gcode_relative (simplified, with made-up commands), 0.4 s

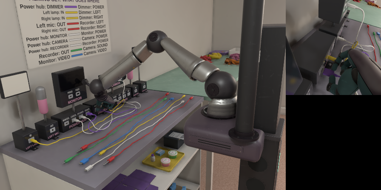R 720 -40 38, 43 -1 -90, 2 -100 2, 5, tips 17 32 107, 20 59 109, 6 45 63, -10 43 56, -22 42 51. Base. Camera -188 905 519, 53 -80 -30, -84 -54 -5

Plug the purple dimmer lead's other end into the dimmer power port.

G91 G1 X1.1 Y-0.3 Z-0.1 A0.0 B0.0 C0.0 S0.0
